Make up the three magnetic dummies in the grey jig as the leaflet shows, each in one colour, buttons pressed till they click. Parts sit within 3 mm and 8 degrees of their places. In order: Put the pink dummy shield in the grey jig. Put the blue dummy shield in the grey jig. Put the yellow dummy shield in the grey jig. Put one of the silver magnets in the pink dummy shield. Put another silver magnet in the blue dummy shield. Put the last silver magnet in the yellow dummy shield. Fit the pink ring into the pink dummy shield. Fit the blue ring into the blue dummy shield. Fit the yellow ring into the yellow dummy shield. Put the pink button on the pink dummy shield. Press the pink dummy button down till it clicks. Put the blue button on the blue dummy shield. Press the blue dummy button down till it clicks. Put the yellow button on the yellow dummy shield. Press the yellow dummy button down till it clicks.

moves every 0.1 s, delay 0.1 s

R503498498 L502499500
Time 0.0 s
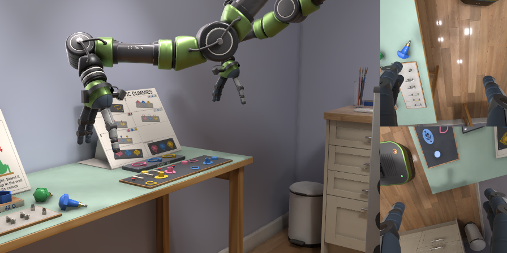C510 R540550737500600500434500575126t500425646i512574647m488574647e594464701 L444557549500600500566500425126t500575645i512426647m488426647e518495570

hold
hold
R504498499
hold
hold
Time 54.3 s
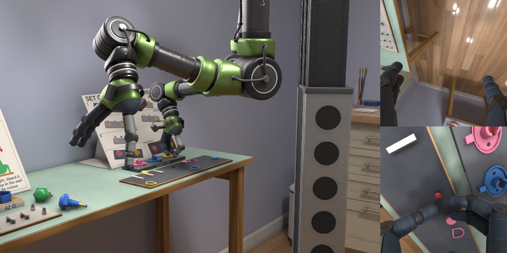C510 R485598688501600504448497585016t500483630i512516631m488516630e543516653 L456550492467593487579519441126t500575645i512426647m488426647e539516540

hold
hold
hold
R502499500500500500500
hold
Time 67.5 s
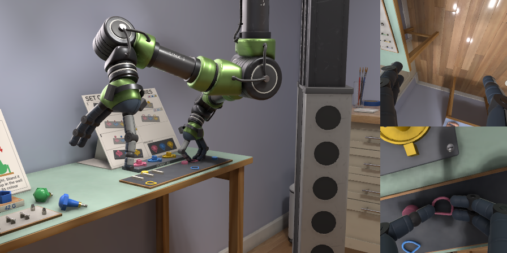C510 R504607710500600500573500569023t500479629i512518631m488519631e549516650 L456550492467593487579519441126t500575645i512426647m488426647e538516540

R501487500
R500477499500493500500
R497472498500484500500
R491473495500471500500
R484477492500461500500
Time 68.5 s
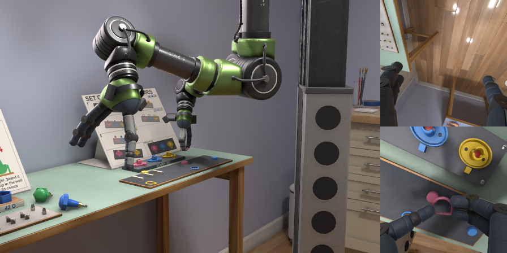C510 R494595705500600501506499600022t500479629i512518631m488519631e545516655 L456550492467593487579519441126t500575645i512426647m488426647e538516540

R479499488507450504500
R480499488507449504500
R480499489506449503500
R479499490504449500500
R479500490502450497500
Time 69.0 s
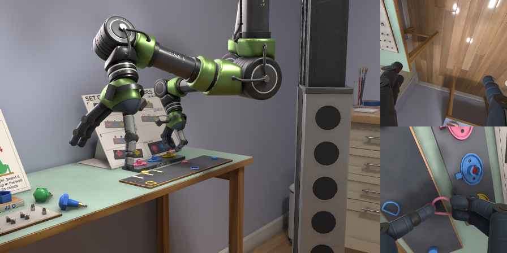C510 R484595701492599507434489575022t500479629i512518631m488519631e541515656 L456550492467593487579519441126t500575645i512426647m488426647e539516540

R479500490500450494500
R478500490498449492500
R478499490498449492500
R478499490498449493500
R478499489499450496500
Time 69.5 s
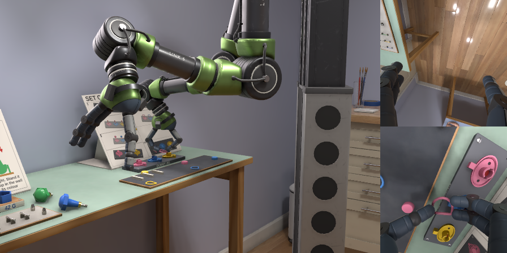C510 R474595696496600502400496506022t500479629i512518631m488519631e532514657 L456550492467593487579519441126t500575645i512426647m488426647e539516540

R477499488500450498500
R475499487500451500500
R474500487500452500500
R475502487500457500500
R477505489500463500500
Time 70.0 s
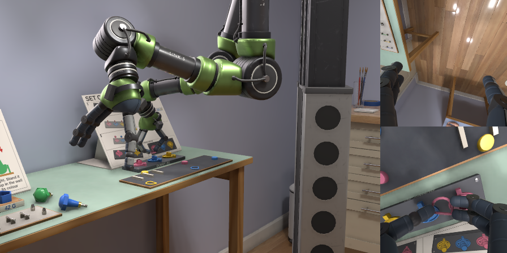C510 R463595691500600500424500435023t500478629i512517631m488519631e529514655 L456550492467593487579519441126t500575645i512426647m488426647e539516540

R483510492500474501500t500506497m500495498
R490512495500484501500
R496510498
hold
hold
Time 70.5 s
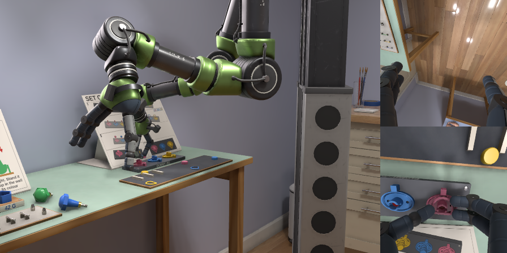C510 R456599688500600500454500411023t500479629i512517631m488519631e527513653 L456550492467593487579519441126t500575645i512426647m488426647e539516540

hold
R501499500500500500500
hold
R501502500
R501506499
R501509500500501500500
R501509500
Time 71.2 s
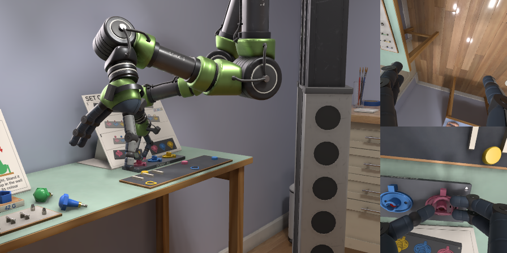C510 R456600688500600500454500411023t500479629i512517631m488519631e526513654 L456550492467593487579519441126t500575645i512426647m488426647e539516540

R501507500
hold
hold
R501500500
hold
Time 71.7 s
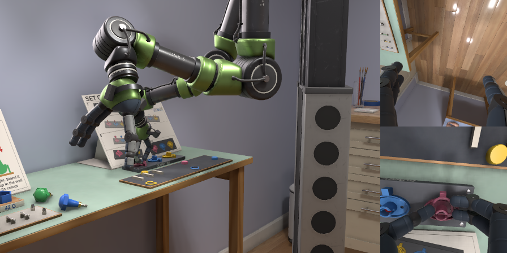C510 R456603688500600500453500412022t500479629i512517631m488519631e525513654 L456550492467593487579519441126t500575645i512426647m488426647e539516540

hold
Rt500503498i500498499m500497499
Rt500500501i500499500m500499500
Rt500498500i500502500m500502500
Rt500497500i500503500m500503500
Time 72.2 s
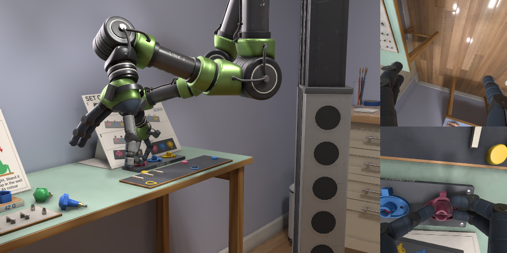C510 R456603688500600500453500412023t500478629i512518631m488519631e525513654 L456550492467593487579519441126t500575645i512426647m488426647e539516540

Rt500495500i500505500m500505500
Rt500495500i500508500m500506500
Rt500497501
Rt500499500
hold
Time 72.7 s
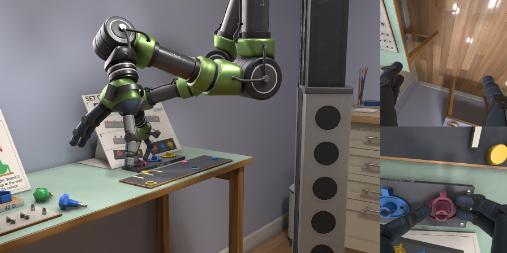C510 R456603688500600500453500412035t500473629i512525631m488525631e525513654 L456550492467593487579519441126t500575645i512426647m488426647e539516540

hold
R501496500
R501489500
R506482499500504500500
R514478498500512500500
R524480497500523500500
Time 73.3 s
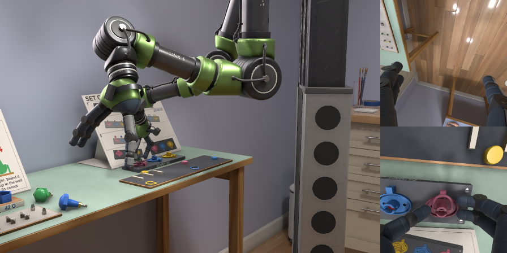C510 R456600688500600500452500412036t500473629i512527631m488526631e527513654 L456550492467593487579519441126t500575645i512426647m488426647e539516540

R531487497500535500500
R536494496500543500500
R535498496500547500500
R534500496500549501500
R532500497500550504500
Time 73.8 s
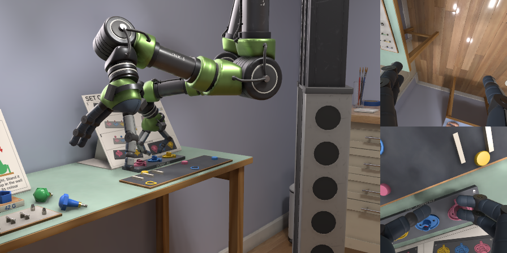C510 R469595686499600500415499448036t500473629i512527631m488526631e534515653 L456550492467593487579519441126t500575645i512426647m488426647e539516540

R532500497501551507500
R532499496501551510500
R532499496500550509500
R531500496499550507500
R530500497497550503500
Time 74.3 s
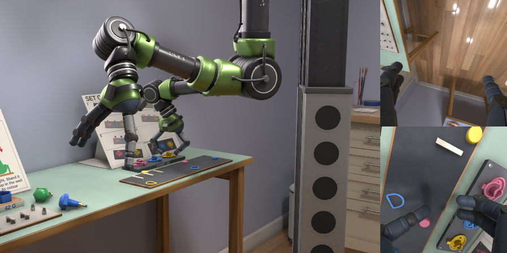C510 R483595684490599505403489522036t500473629i512527631m488526631e547516649 L456550492467593487579519441126t500575645i512426647m488426647e539516540

R530500497495551501500
R531500497494550498500
R533500497493549495500
R533504496492546494500
R530511497494541495500
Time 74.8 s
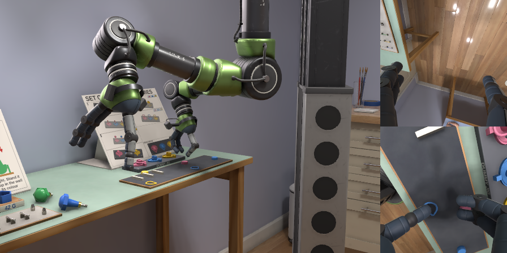C510 R496595683494600505447492584036t500473629i512527631m488526631e556516643 L456550492467593487579519441126t500575645i512426647m488426647e538516540

R523517497496532496500
R514519499498521498500
R506516499499511500500
R502510500
hold
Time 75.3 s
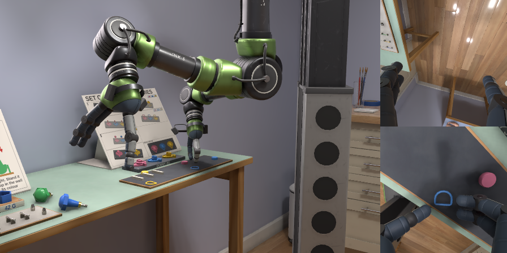C510 R505601682500600500489500599036t500473629i512527631m488526631e557515640 L456550492467593487579520441126t500575645i512426647m488426647e538516540

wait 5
R501500501
hold
hold
hold
R501505500
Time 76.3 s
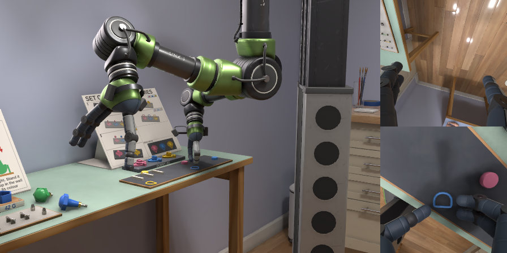C510 R505602682500600500490500599036t500473629i512527631m488526631e557516640 L456550492467593487579519441126t500575645i512426647m488426647e538516540

R501511500
R501514500
R501512500
R501507500
hold
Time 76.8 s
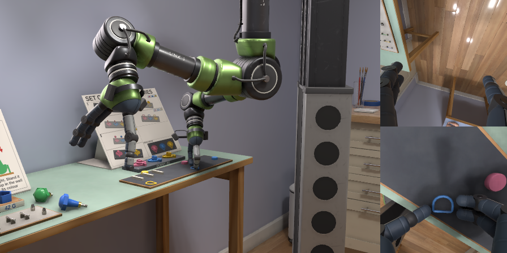C510 R505607682500600500490500599036t500473629i512527631m488526631e556516641 L456550492467593487579519441126t500575645i512426647m488426647e538516540

R501501500
hold
Rt500499501i500499500
Rt500503501i500495500m500495500
Rt500504501
Ri500495500m500495500
Rt500505501i500495500m500495500
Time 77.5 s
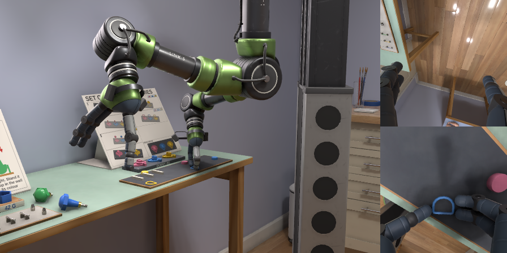C510 R505607682500600500490500599032t500474629i512523631m488523631e556516641 L456550492467593487579520441126t500575645i512426647m488426647e539516540

Rt500505500i500495500m500495500
Rt500505500i500495500m500495500
Rt500501500i500495500m500499500
Ri500494499m500500499
Rt500502499i500498499m500497499
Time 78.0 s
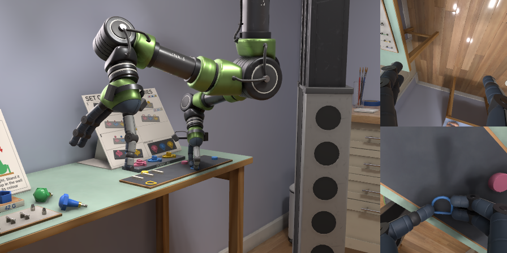C510 R505607682500600499490501599024t500478630i512518631m488519632e556516641 L456550492467593487579520441126t500575645i512426647m488426647e539516540

Rt500505498i500497498m500496498
Rt500508497i500496497m500495498
hold
hold
R501494501t500506498
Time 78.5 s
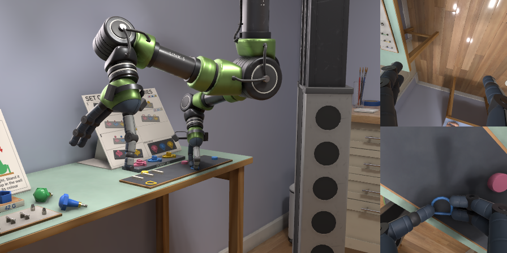C510 R505607682500600500490500599022t500478629i512517631m488519631e556516641 L456550492467593487579520441126t500575645i512426647m488426647e538516540

R501487501501499500500
R499477501500492500500
R497471502501483500500
R490472506504471502500
R484478510507462505500
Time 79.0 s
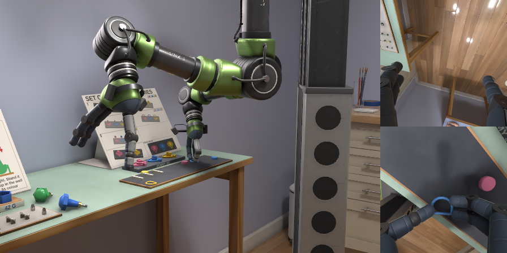C510 R504599683499600501477499597022t500478629i512517631m488519631e557516640 L456550492467593487579519441126t500575645i512426647m488426647e538516540

R479487513508455506500
R477493515508452505500
R477498515506450501500
R477499514504450498500
R477499514502450495500
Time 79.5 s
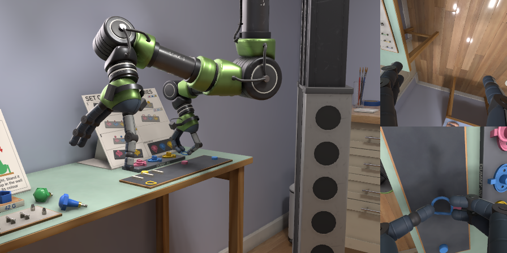C510 R495595689490599508420487559022t500478629i512517631m488518631e554516644 L456550492467593487579519441126t500575645i512426647m488426647e538516540

R477499514499449492500
R477500514498449490500
R477499514497449491500
R477499514499450494500
R477499514500450497500
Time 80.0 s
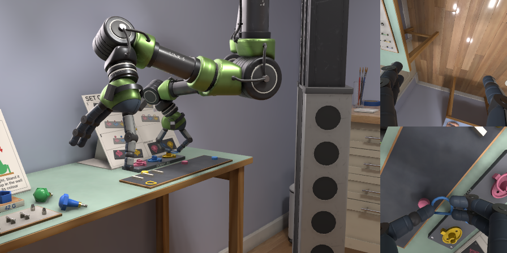C510 R484595695498600500401498485022t500478629i512517631m488518631e542516652 L456550492467593487579519441126t500575645i512426647m488426647e539516540

R477499515500450499500
R476500516500452500500
R476502515500456500500
R477505515501462500500
R482509511501473500500
